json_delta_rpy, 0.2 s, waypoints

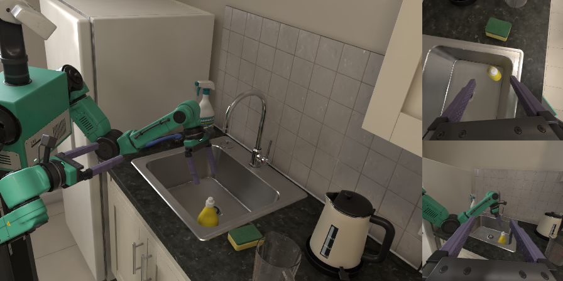R 339 -98 511, 43 90 -7, 90 -43 0, 80. L 562 187 301, 36 -21 -91, -50 -87 0, 80. Camera 692 -860 1019, -10 87 -48, 98 17 10

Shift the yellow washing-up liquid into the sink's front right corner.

{"right": {"position": {"x": 0.4, "y": -0.1, "z": 0.0}}, "left": {"position": {"x": -1.5, "y": 1.1, "z": 15.2}, "rotation": {"roll": 0.0, "pitch": 0.5, "yaw": -0.1}}}
